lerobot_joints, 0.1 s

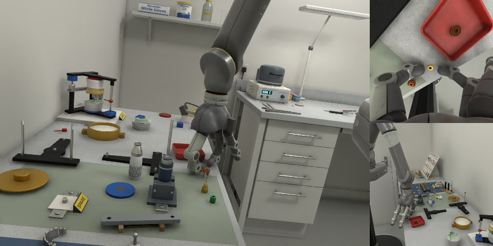R joints 38 42 8 120 -22 22 87, 443 -235 864, 0 -1 -100, -34 -94 1, 27, tips 0 -27 158, 30 125 157, 0 24 160, -30 124 157. Torso joints 852. Camera 293 502 1181, 28 -92 -26, -94 -32 13
{"j1.pos": 38.2, "j2.pos": 41.8, "j3.pos": 7.6, "j4.pos": 119.9, "j5.pos": -22.2, "j6.pos": 22.2, "j7.pos": 87.4, "grip.pos": 18, "thumb_x.pos": 0.0, "thumb_y.pos": -26.7, "thumb_z.pos": 158.0, "index_x.pos": 30.3, "index_y.pos": 124.6, "index_z.pos": 156.8, "middle_x.pos": 0.0, "middle_y.pos": 23.8, "middle_z.pos": 160.4, "ring_x.pos": -30.3, "ring_y.pos": 124.3, "ring_z.pos": 157.2, "t1.pos": 852.0}

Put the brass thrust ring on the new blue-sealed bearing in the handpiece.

{"j1.pos": 38.1, "j2.pos": 41.8, "j3.pos": 7.6, "j4.pos": 120.0, "j5.pos": -22.2, "j6.pos": 22.1, "j7.pos": 87.5, "grip.pos": 17, "thumb_x.pos": 0.0, "thumb_y.pos": -24.1, "thumb_z.pos": 158.1, "index_x.pos": 30.3, "index_y.pos": 124.5, "index_z.pos": 156.8, "middle_x.pos": 0.0, "middle_y.pos": 21.3, "middle_z.pos": 160.5, "ring_x.pos": -30.3, "ring_y.pos": 124.6, "ring_z.pos": 157.0, "t1.pos": 852.0}
